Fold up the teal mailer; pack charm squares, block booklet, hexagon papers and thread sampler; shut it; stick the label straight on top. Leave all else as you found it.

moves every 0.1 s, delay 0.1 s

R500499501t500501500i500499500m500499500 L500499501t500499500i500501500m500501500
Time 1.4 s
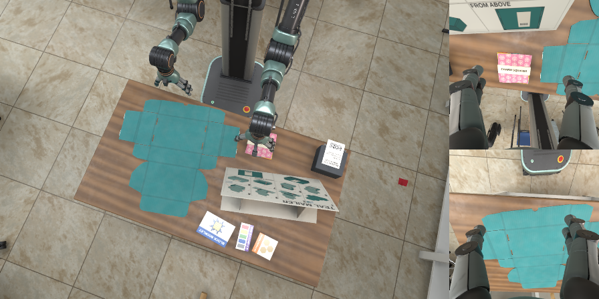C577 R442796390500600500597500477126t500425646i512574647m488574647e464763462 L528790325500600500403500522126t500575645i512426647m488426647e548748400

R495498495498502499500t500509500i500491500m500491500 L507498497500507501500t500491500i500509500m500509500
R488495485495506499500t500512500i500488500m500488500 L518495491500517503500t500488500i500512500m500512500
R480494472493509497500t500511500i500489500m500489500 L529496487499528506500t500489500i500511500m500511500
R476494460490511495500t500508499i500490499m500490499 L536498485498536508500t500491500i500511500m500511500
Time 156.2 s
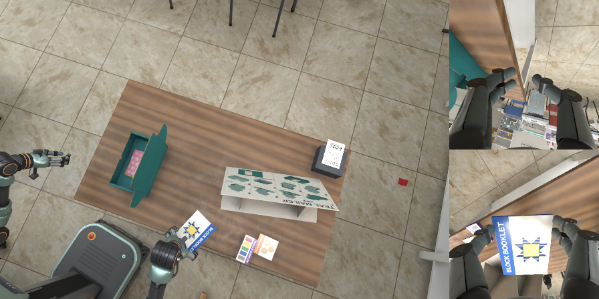C577 R461787235510598515428497569094t500442646i512553647m488553647e427765160 L326809317539586532414521546026t500522645i512479646m488480646e270798237

R503458546516503501500
R502457545516505503500
R500457544516507504500
R498457544515509505500
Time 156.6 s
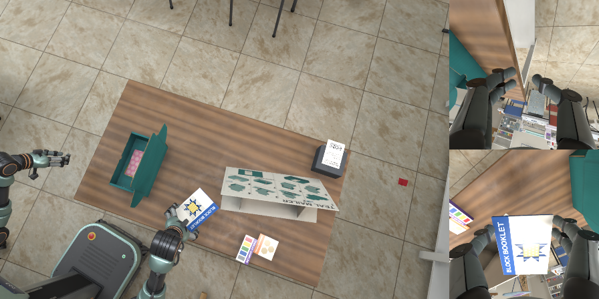C577 R463769255509593537434478572094t500442646i512553647m488553647e428764178 L326809317539586532414521546026t500522645i512479646m488480646e270798237

R495456544514510507500
R491455544513511510500
R488456544512512513500
R484459543510513515500
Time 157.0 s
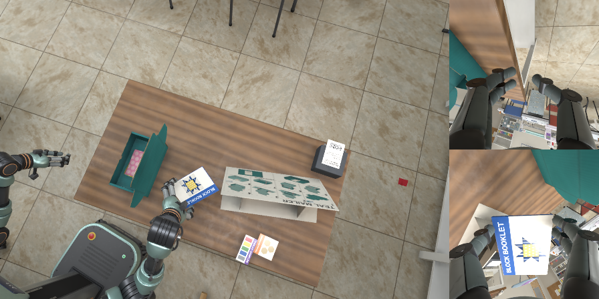C577 R460751275503585553451455575094t500442646i512553647m488553647e426757197 L326809317539586532414521546026t500522645i512479646m488480646e270798237

R480460543508514517500
R475462543506515519500
R470464542504516521500
R464468541501516522500
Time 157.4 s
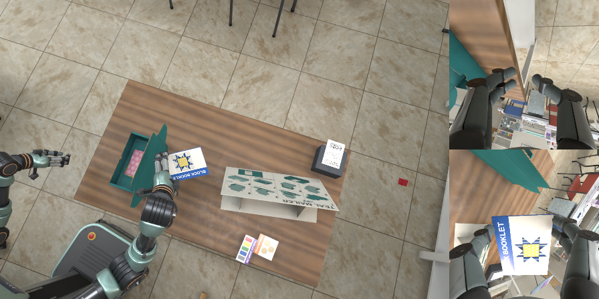C577 R450735294492579560483439578094t500442646i512553647m488553647e421746215 L326809317539586532414521546026t500522645i512479646m488480646e270798237

R460471541499517523500
R456476539496519524500
R453482536493520524500
R450488534490521523500
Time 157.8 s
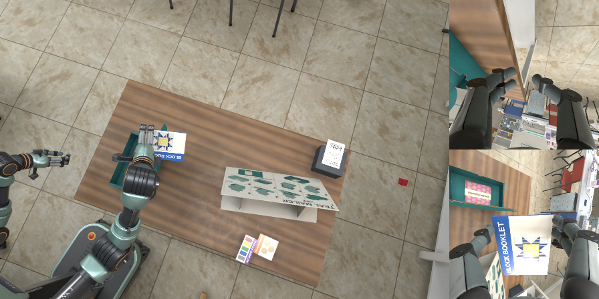C577 R432725311481578559526446580094t500442646i512553647m488553647e411735230 L326809317539586532414521546026t500522645i512479646m488480646e270798237

R447495532487523523500
R444504528483526522500
R445514524481528520500
R448526519479531518500
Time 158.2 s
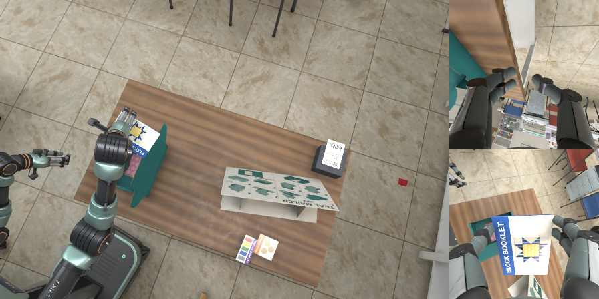C577 R409727324475584549567478571094t500442646i512553647m488553647e397728240 L326809317539586532414521546026t500522645i512479646m488480646e270798237

R455537514477532515500t500518501m500488500
R465548507478532511500
R475554502480531507500
R486560501484530504500
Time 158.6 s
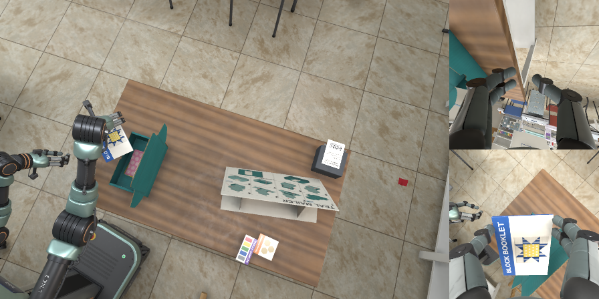C577 R394747328478592532593510534094t500442646i512553647m488553647e384733244 L325809317539586532414521546026t500522645i512479646m488480646e270798237

R496559502489528501500
R504561502493526498500
R511560500495523496500
R515559496496520495500
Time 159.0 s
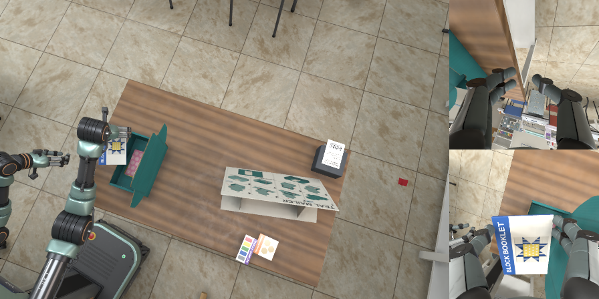C577 R395773329490596526599511496094t500442646i512553647m488553647e378744242 L325809317539586532414521546026t500522645i512479646m488480646e270798237

R517557491497517495500
R517554487497515495500
R517547486497512495500
R514535488498508495500
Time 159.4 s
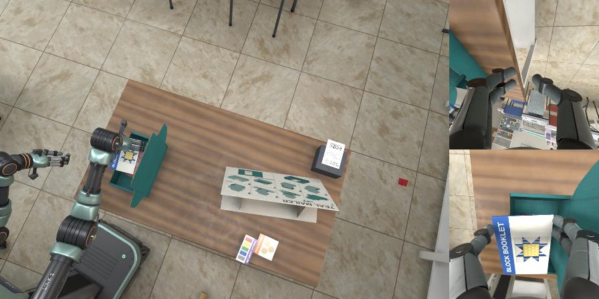C577 R403796325502598521596503473094t500442646i512553647m488553647e376756238 L326809317539586532414521546026t500522645i512479646m488480646e270798237

R510525489499505496500
R504512493499503498500
R501503497
hold
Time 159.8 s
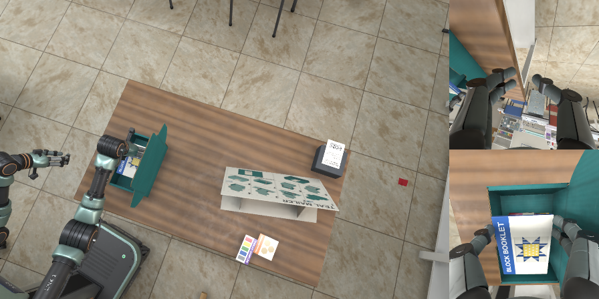C577 R405804322507598520595500468094t500442646i512553647m488553647e376759236 L325809317539586532414521546026t500522645i512479646m488480646e270798237

hold
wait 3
R500498498
hold
hold
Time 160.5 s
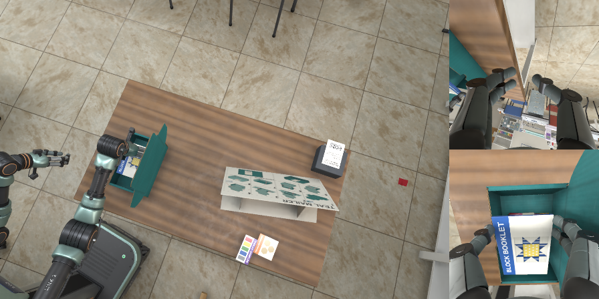C577 R405803322507598520595500468094t500442646i512553647m488553647e376759236 L325809317539586532414521546026t500522645i512479646m488480646e270798237

hold
R505510498
R509521497500501500500
R508530497
R503531498
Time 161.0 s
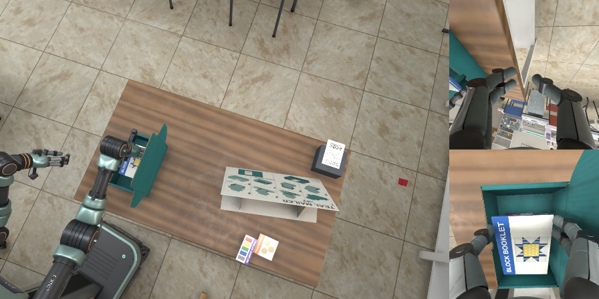C577 R408809322507598519595499468094t500442646i512553647m488553647e378760235 L325809317539586532414521546026t500522645i512479646m488480646e270798237

R500528498
R499519499501500500500t500514501i500491500m500491500
R499511499t500505501i500497500m500497500
R499505498t500499500i500501500m500501500
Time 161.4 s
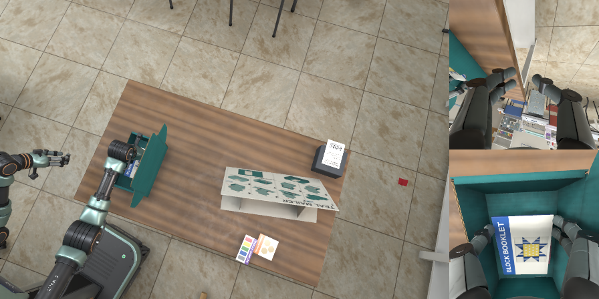C577 R408820322507598520595500468095t500442646i512554647m488553647e378761234 L325809317539586532414521546026t500522645i512479646m488480646e270798237

R500501498t500498500i500502500m500502500
Rt500497500i500503500m500503500
Rt500496500i500504500m500504500
Rt500496500i500506500m500506500
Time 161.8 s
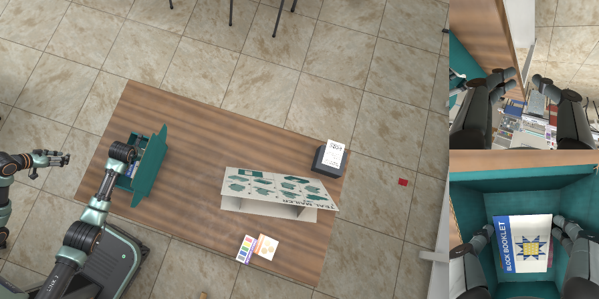C577 R408821322507598520595500468100t500439646i512556647m488556647e378761234 L326809317539586532414521546026t500522645i512479646m488480646e270798237

Rt500498500
hold
R500496499t500501500m500502500
R499481499
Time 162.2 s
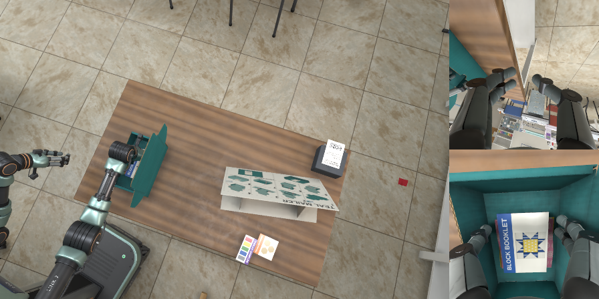C577 R408821322507598520595500468108t500436646i512561647m488561647e378761234 L326809317539586532414521546026t500522645i512479646m488480646e270798237

R499465498t500503500m500500499
R497459499t500507501i500497501m500496501
R493460501501498501500t500504500i500497500m500497500
R481461505502494505500t500503500i500498500
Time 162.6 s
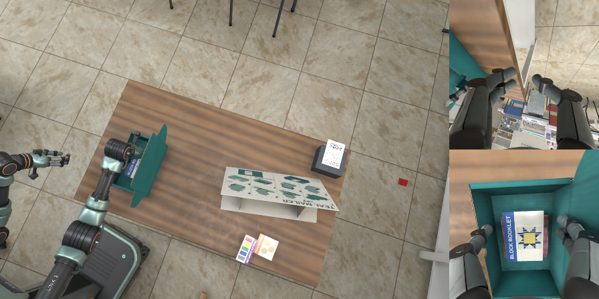C577 R408808322507598520595500468103t500440646i512560647m488560647e377760235 L326809317539586532414521546026t500522645i512479646m488480646e270798237

R471462508504491508500t500507501i500494501m500494501
R469456508507489508500t500499500i500499500m500499500
R473448505510487508500t500506501i500495501m500494501
R486442501512487506500t500496499i500502499m500502499
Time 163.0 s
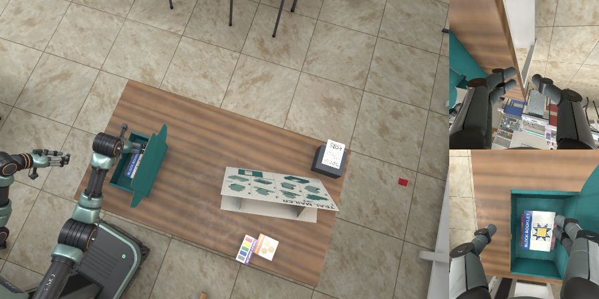C577 R396790326494596528598512482095t500444646i512556648m488556647e374758237 L325809317539586532414521546026t500522645i512479646m488480646e270798237

R499439496514489504500
R511440491515492501500
R519442487516494498500
R524444483517497495500m500501500
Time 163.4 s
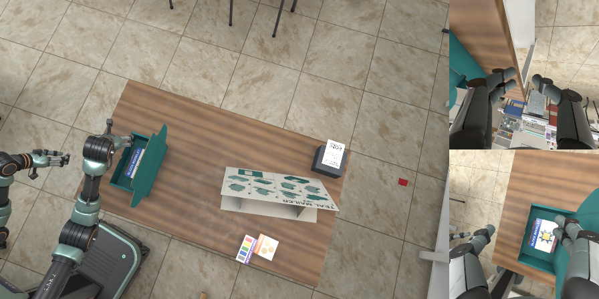C577 R397765324485588546599517499100t500441646i512558647m488558647e380758236 L325809317539586532414521546026t500522645i512479646m488480646e270798237

R527446480517499493500
R529450476516501491500
R532452472516504490500
R533460467515510488500
